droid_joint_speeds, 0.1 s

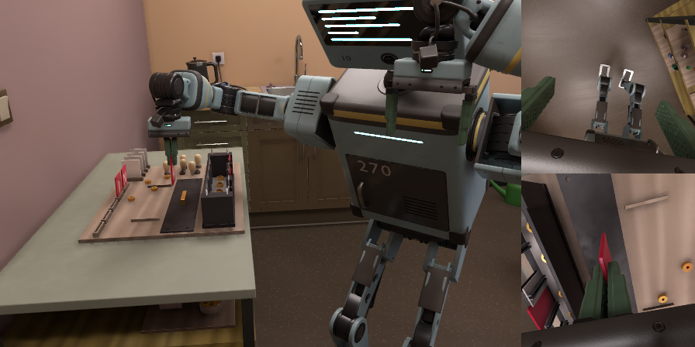R joints -30 93 76 105 94 -106 -25, 403 -526 176, 2 -3 -100, 67 -74 3, 3. L joints 146 35 -73 102 122 -115 78, 401 161 353, 0 0 -100, 0 -100 0, 110. Torso joints 385. Base. Camera 1127 391 546, -73 -60 -34, -63 78 -3

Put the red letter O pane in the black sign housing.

[0.16, -0.01, 0.01, 0.67, 0.34, -0.10, 0.73, 1.00, 0.00, 0.00, 0.00, -0.01, 0.00, 0.00, 0.00, 0.00, 0.000, 0.000, 0.000, 0.00]
